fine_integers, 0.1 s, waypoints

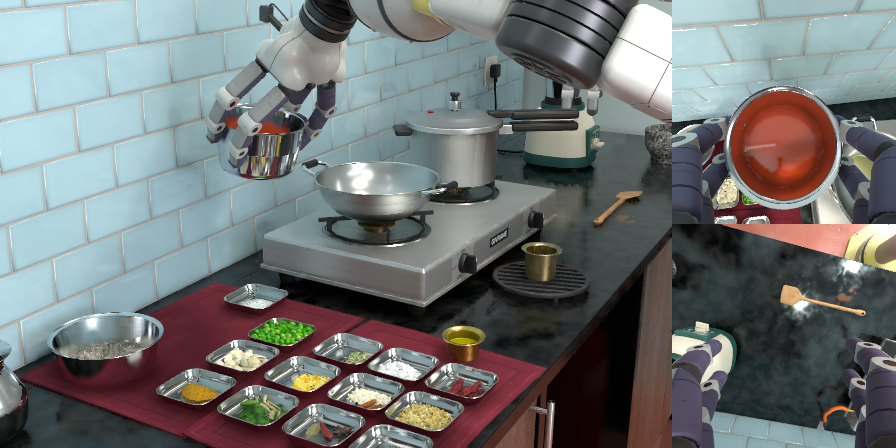R 517 -868 238, 0 0 -100, 0 100 0, 202, tips 29 -117 235, 29 116 235, -29 116 235, -29 -116 235. L 994 51 310, 55 -21 -81, -37 -93 -1, 138, tips 30 86 234, 29 -78 234, -29 -75 234, -29 75 235. Camera 390 1494 655, 29 -90 -31, -95 -31 -1
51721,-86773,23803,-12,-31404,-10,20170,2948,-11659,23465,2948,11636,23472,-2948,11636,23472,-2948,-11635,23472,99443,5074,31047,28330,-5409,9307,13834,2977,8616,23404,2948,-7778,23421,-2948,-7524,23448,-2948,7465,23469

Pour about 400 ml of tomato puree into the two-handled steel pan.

51691,-86770,23874,-13,-31419,1,20170,2948,-11659,23465,2948,11634,23473,-2948,11634,23473,-2948,-11634,23473,97814,345,31047,27383,-6812,9544,12328,2951,6887,23518,2948,-5162,23334,-2948,-5080,23319,-2948,5275,23353
